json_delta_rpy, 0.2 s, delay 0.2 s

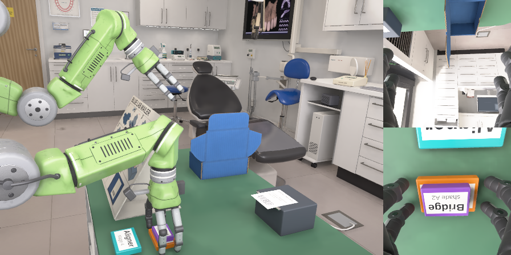R 479 -45 761, 0 0 -100, -13 99 0, 91, tips 19 -54 147, 18 53 147, -18 53 146, -18 -54 147. L 557 259 1070, 68 0 -73, 0 100 1, 126, tips 18 74 147, 18 -74 147, -18 -74 147, -18 74 147. Base. Camera 363 -684 1216, 26 93 -27, 96 -26 3

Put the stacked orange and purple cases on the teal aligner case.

{"right": {"grip": 0.56, "thumb": {"thumb_x": 0.0, "thumb_y": 13.7, "thumb_z": 0.1}, "index": {"index_x": 0.0, "index_y": -11.3, "index_z": 0.0}, "middle": {"middle_x": 0.0, "middle_y": -12.4, "middle_z": 0.0}, "ring": {"ring_x": 0.0, "ring_y": 11.8, "ring_z": 0.2}}}
